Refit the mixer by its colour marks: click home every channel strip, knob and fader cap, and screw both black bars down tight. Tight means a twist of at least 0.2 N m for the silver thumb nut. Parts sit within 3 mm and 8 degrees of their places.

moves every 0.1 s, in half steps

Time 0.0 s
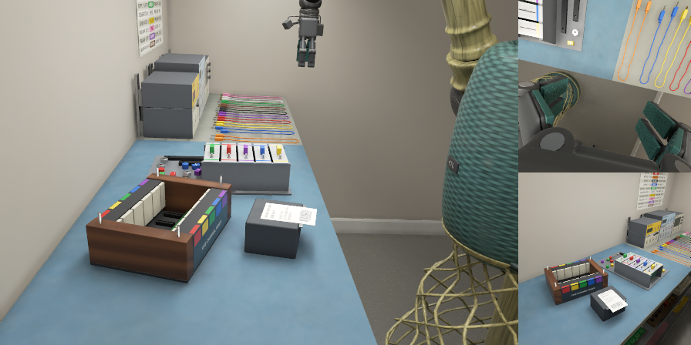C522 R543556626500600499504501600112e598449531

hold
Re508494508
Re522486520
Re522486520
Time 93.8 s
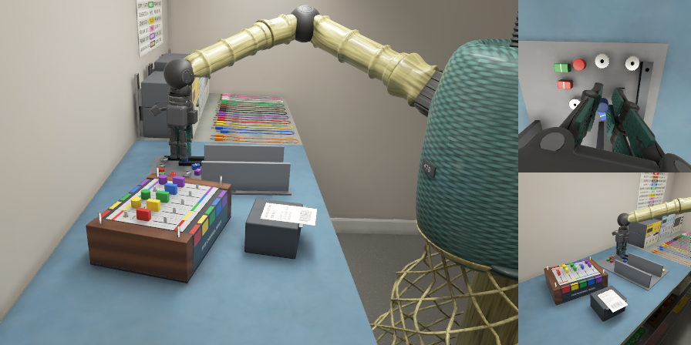C522 R448615564500600500522500598018e541523634

R499412448e494458472
R499420428e485458460
R497436414502502500500e475462449
R496452406e468468440
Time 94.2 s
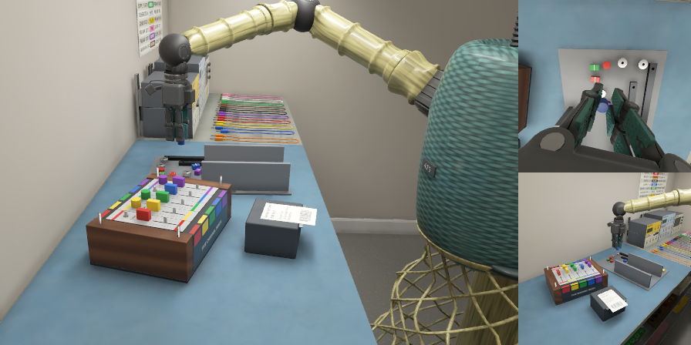C522 R448597552500600500522500598018e538515625

R497468400e465474436
R496480396e463480432
R496486392e462484428
R496492390e462488426
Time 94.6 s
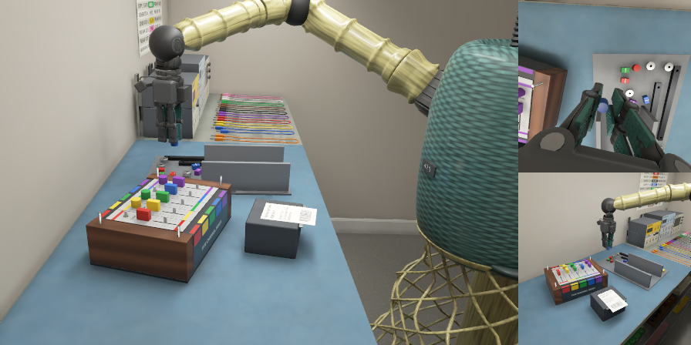C522 R447591527500600501522499597018e530510610

R498498391498502500500e464492426
R498500391e464494422
R496500392500502500500e465496420
R496502394e467498418
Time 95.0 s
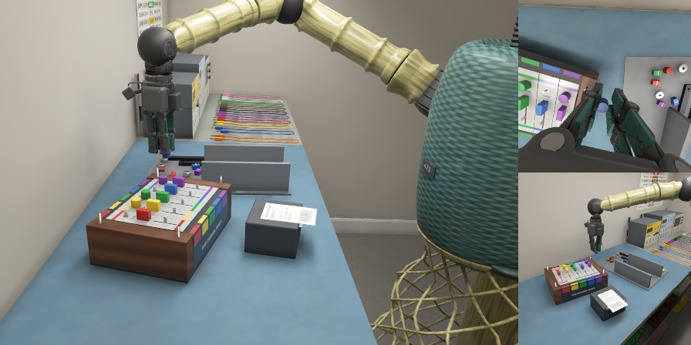C522 R446590504501600501524499597018e522508593

R496504396e471500417
R496504396e473504419
R498508407e478506426
R499512432e485508446
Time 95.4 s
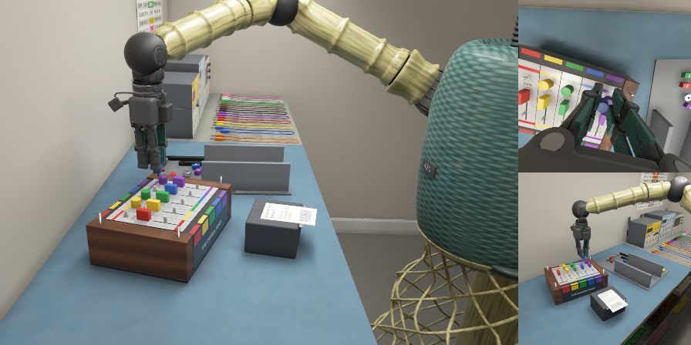C522 R445592482501600501524499597018e516509575

R499510460498502500500
R500504484
hold
hold
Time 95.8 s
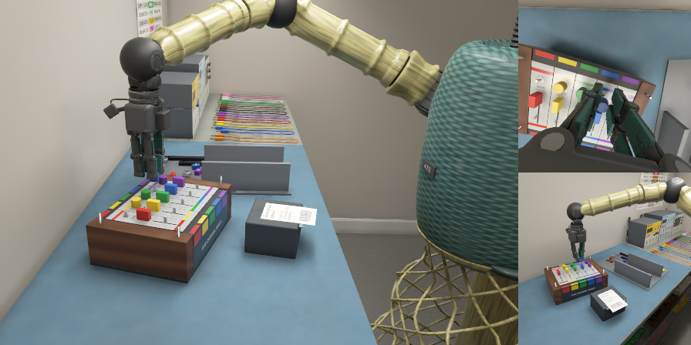C522 R445593477501600500525500597018e515510571

hold
hold
hold
R500500502
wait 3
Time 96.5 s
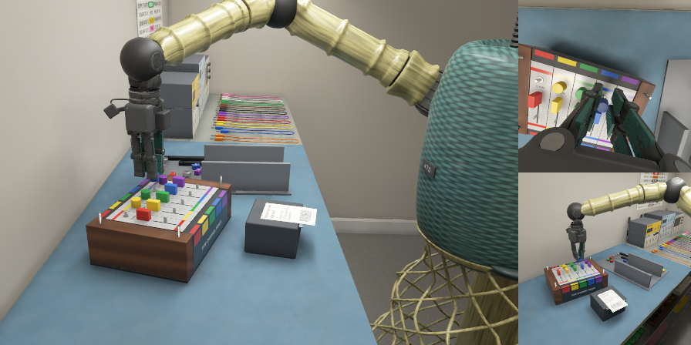C522 R445593477501600500525500597018e515510571

R502508500
R502518500
R500522500
R500520498
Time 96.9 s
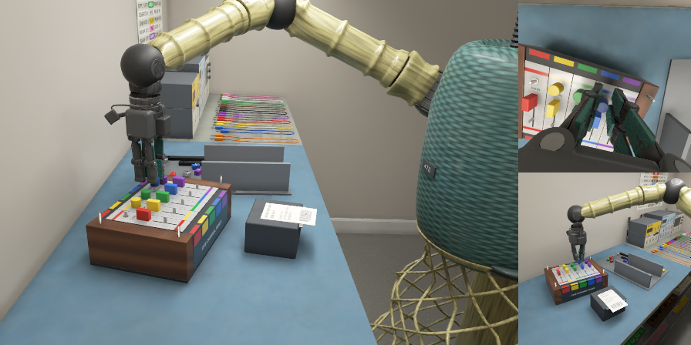C522 R445597477501600500525500597018e515511571

R502522498
R502528500
R502530500e492516501
R502532500e492518501
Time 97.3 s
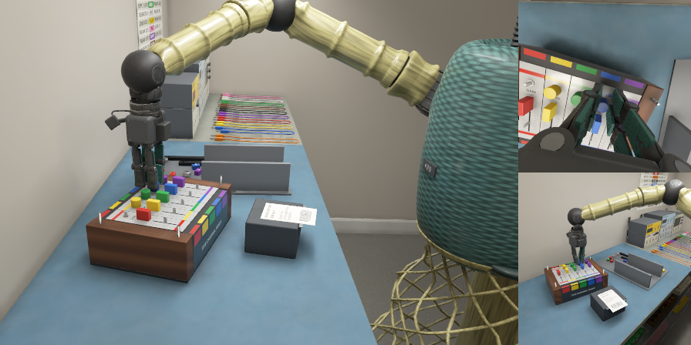C522 R445599477501600500525500597018e514512571

R502534500e494514501
Re496512499
hold
hold
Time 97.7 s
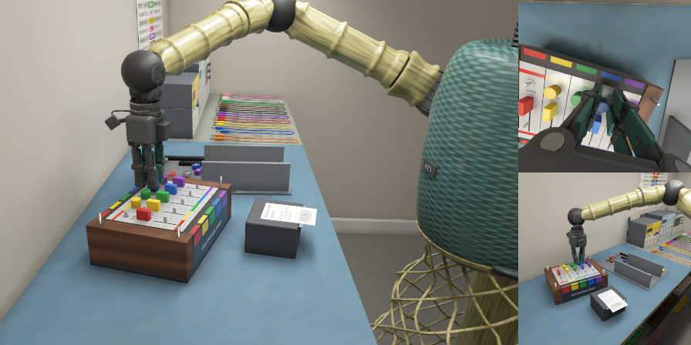C522 R445599477501600500525500597018e514513571

R502524500
R502516500
R502506500
R502498500
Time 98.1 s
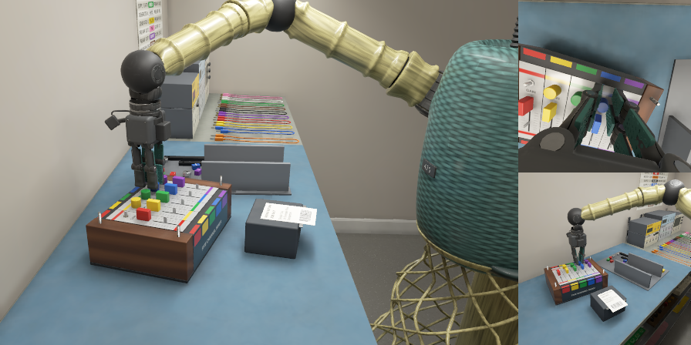C522 R445599477501600500525500597018e514512571

R502496500
hold
hold
R502496500500500500510
R502496500500500500508
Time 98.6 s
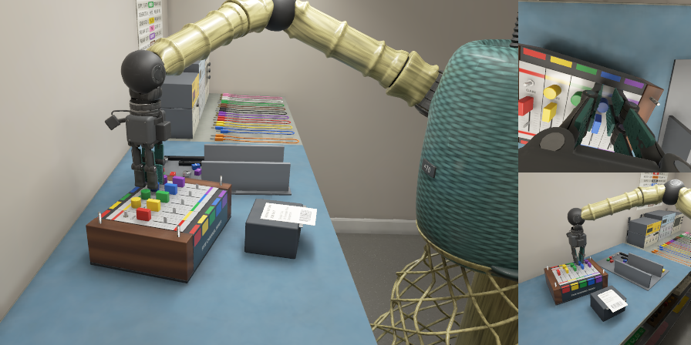C522 R445599477501600500525500597023e514512571

R500496500
hold
R500484500e500498502
R500454502502498500500e506486503
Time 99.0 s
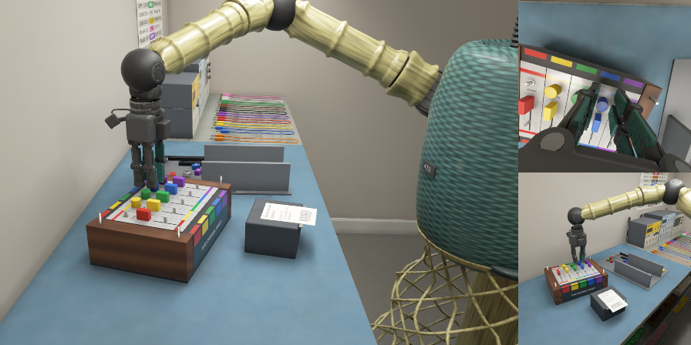C522 R445598477501600500525500597026e514511571

R499440520500486500500e513480519
R495450553500464500500e514490547
R488472580500448500500e513508569
R486488593500440500500e514516577
